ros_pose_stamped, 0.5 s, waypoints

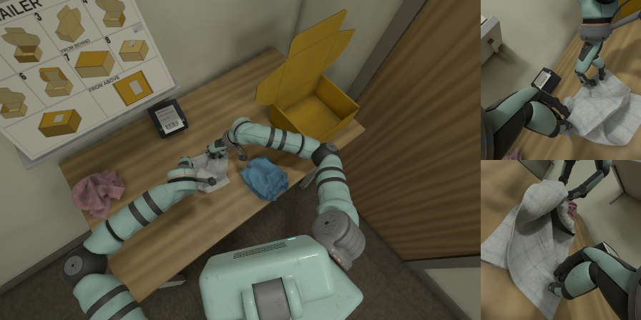R 573 -180 15, 1 1 -100, 61 80 1, 12, tips 13 27 104, 17 52 106, 3 51 105. L 538 -50 99, 0 0 -100, -94 35 0, 0, tips 13 -31 104, 21 -42 104, 3 -41 105. Base. Camera 196 24 897, 32 -28 -91, -60 -80 3
right_pose: {position: {x: 0.5726, y: -0.1799, z: 0.0151}, orientation: {x: 0.320, y: 0.948, z: 0.007, w: 0.003}}
right_gripper: {position: 0.0115}
right_thumb: {thumb_x: 0.0131, thumb_y: 0.0275, thumb_z: 0.1044}
right_index: {index_x: 0.0173, index_y: 0.0524, index_z: 0.1057}
right_middle: {middle_x: 0.0034, middle_y: 0.0508, middle_z: 0.1052}
left_pose: {position: {x: 0.5384, y: -0.0496, z: 0.0994}, orientation: {x: 0.571, y: -0.821, z: 0.000, w: 0.003}}
left_gripper: {position: 0.0000}
left_thumb: {thumb_x: 0.0126, thumb_y: -0.0314, thumb_z: 0.1042}
left_index: {index_x: 0.0212, index_y: -0.0417, index_z: 0.1041}
left_middle: {middle_x: 0.0026, middle_y: -0.0411, middle_z: 0.1045}
base: {forward: 0.0000, left: 0.0000, turn_left: 0.000}

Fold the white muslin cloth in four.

right_pose: {position: {x: 0.5725, y: -0.1810, z: 0.0115}, orientation: {x: 0.320, y: 0.948, z: 0.003, w: 0.002}}
right_gripper: {position: 0.0000}
right_thumb: {thumb_x: 0.0130, thumb_y: 0.0349, thumb_z: 0.1048}
right_index: {index_x: 0.0173, index_y: 0.0436, index_z: 0.1053}
right_middle: {middle_x: 0.0033, middle_y: 0.0415, middle_z: 0.1056}
left_pose: {position: {x: 0.5388, y: -0.0497, z: 0.0993}, orientation: {x: 0.571, y: -0.821, z: -0.001, w: 0.003}}
left_thumb: {thumb_x: 0.0155, thumb_y: -0.0523, thumb_z: 0.0949}
left_index: {index_x: 0.0160, index_y: -0.0314, index_z: 0.0983}
left_middle: {middle_x: 0.0041, middle_y: -0.0349, middle_z: 0.1009}
base: {forward: 0.0000, left: 0.0001, turn_left: 0.000}
